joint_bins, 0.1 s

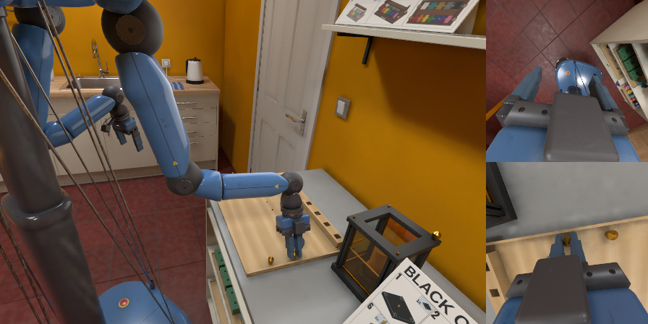R joints 40 7 81 -24 -86 86, 332 -546 28, -23 -34 -91, -82 57 0, 16. L joints 6 -27 138 0 -99 0, 302 239 157, 21 2 -98, 10 -99 0, 94. Torso joints 831. Base. Camera -267 -736 671, 72 50 -48, 59 -80 6

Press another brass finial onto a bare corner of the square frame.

128 128 133 128 124 126 0 128 128 128 128 128 128 255 128 128 128 128
